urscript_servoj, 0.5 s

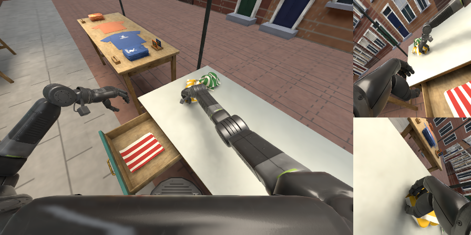R joints 53 -1 -33 34 26 -41 -21, 676 -75 816, 16 -16 -97, 82 58 4, 35, tips 14 19 124, 21 69 125, 4 69 125, -13 69 122, -28 73 110. L joints 20 59 -13 112 81 -58 -19, 452 270 1014, 19 -18 -96, -69 67 -26, 46, tips 15 -16 124, 21 -77 125, 4 -77 125, -13 -78 122, -28 -80 109. Torso joints 364. Base. Head 0 54. Camera 66 2 1447, 58 0 -81, 0 -100 0
servoj([0.9255, -0.0204, -0.5761, 0.5930, 0.4503, -0.7240, -0.3625]) # right
rq_move(161) # right
set_thumb([0.014, 0.019, 0.124]) # right
set_index([0.021, 0.069, 0.125]) # right
set_middle([0.004, 0.069, 0.125]) # right
set_ring([-0.013, 0.069, 0.122]) # right
set_little([-0.028, 0.073, 0.110]) # right
servoj([0.3417, 1.0332, -0.2330, 1.9597, 1.4187, -1.0108, -0.3374]) # left
rq_move(133) # left
set_thumb([0.015, -0.016, 0.124]) # left
set_index([0.021, -0.077, 0.125]) # left
set_middle([0.004, -0.077, 0.125]) # left
set_ring([-0.013, -0.078, 0.122]) # left
set_little([-0.028, -0.080, 0.109]) # left
set_torso([0.364])
set_base([0.000, 0.000, 0.0000])
set_head([0.0010, 0.9418])

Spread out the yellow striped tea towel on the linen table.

servoj([0.9236, -0.0207, -0.5757, 0.5886, 0.4519, -0.7161, -0.3653]) # right
rq_move(204) # right
set_thumb([0.015, 0.026, 0.124]) # right
set_index([0.021, 0.061, 0.125]) # right
set_middle([0.004, 0.060, 0.125]) # right
set_ring([-0.013, 0.059, 0.122]) # right
set_little([-0.028, 0.063, 0.110]) # right
servoj([0.3428, 1.0326, -0.2335, 1.9589, 1.4186, -1.0115, -0.3375]) # left
set_thumb([0.015, -0.017, 0.124]) # left
set_base([0.000, 0.000, 0.0002])
set_head([-0.0008, 0.9413])
